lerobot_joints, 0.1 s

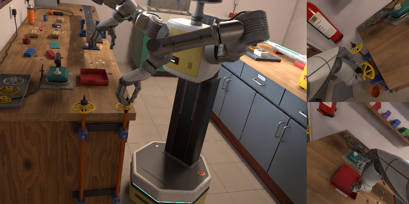R joints 93 88 -63 137 -97 99 -82, 429 -281 1057, 0 0 -100, 86 -50 0, 63, tips 12 11 134, 25 90 135, 6 91 135, -11 91 131. L joints 111 57 -107 107 -99 38 -127, 594 71 954, 0 -1 -100, -88 48 0, 17, tips 16 -35 133, 25 -67 135, 6 -69 135, -11 -64 132. Torso joints 633. Base. Camera 1332 740 1450, -72 -53 -44, -64 76 14
{"right_j1.pos": 93.2, "right_j2.pos": 88.0, "right_j3.pos": -62.7, "right_j4.pos": 137.2, "right_j5.pos": -97.3, "right_j6.pos": 99.5, "right_j7.pos": -82.0, "right_grip.pos": 61, "right_thumb_x.pos": 12.1, "right_thumb_y.pos": 11.0, "right_thumb_z.pos": 133.9, "right_index_x.pos": 24.7, "right_index_y.pos": 90.3, "right_index_z.pos": 135.2, "right_middle_x.pos": 6.4, "right_middle_y.pos": 91.0, "right_middle_z.pos": 135.3, "right_ring_x.pos": -11.2, "right_ring_y.pos": 91.4, "right_ring_z.pos": 131.3, "left_j1.pos": 110.7, "left_j2.pos": 56.6, "left_j3.pos": -107.4, "left_j4.pos": 107.0, "left_j5.pos": -99.3, "left_j6.pos": 38.3, "left_j7.pos": -126.8, "left_grip.pos": 17, "left_thumb_x.pos": 16.0, "left_thumb_y.pos": -34.7, "left_thumb_z.pos": 133.2, "left_index_x.pos": 25.3, "left_index_y.pos": -67.4, "left_index_z.pos": 134.8, "left_middle_x.pos": 6.4, "left_middle_y.pos": -69.2, "left_middle_z.pos": 135.4, "left_ring_x.pos": -10.9, "left_ring_y.pos": -63.7, "left_ring_z.pos": 131.5, "t1.pos": 633.0, "forward.pos": 0.0, "left.pos": 0.0, "turn_left.pos": 0.0}

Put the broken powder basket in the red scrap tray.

{"right_j1.pos": 93.0, "right_j2.pos": 87.9, "right_j3.pos": -62.8, "right_j4.pos": 137.3, "right_j5.pos": -97.4, "right_j6.pos": 99.4, "right_j7.pos": -81.8, "right_grip.pos": 61, "right_thumb_x.pos": 12.4, "right_thumb_y.pos": 11.5, "right_thumb_z.pos": 134.0, "right_index_x.pos": 24.7, "right_index_y.pos": 90.4, "right_index_z.pos": 135.2, "right_middle_x.pos": 6.4, "right_middle_y.pos": 90.9, "right_middle_z.pos": 135.3, "right_ring_x.pos": -11.3, "right_ring_y.pos": 91.0, "right_ring_z.pos": 131.3, "left_j1.pos": 113.9, "left_j2.pos": 50.2, "left_j3.pos": -106.6, "left_j4.pos": 108.7, "left_j5.pos": -107.7, "left_j6.pos": 56.2, "left_j7.pos": -92.4, "left_grip.pos": 3, "left_thumb_x.pos": 17.0, "left_thumb_y.pos": -57.2, "left_thumb_z.pos": 125.0, "left_index_x.pos": 23.1, "left_index_y.pos": -52.8, "left_index_z.pos": 130.2, "left_middle_x.pos": 6.2, "left_middle_y.pos": -59.5, "left_middle_z.pos": 131.8, "left_ring_x.pos": -10.9, "left_ring_y.pos": -63.5, "left_ring_z.pos": 131.5, "t1.pos": 634.3, "forward.pos": 0.0, "left.pos": 0.0, "turn_left.pos": 0.0}
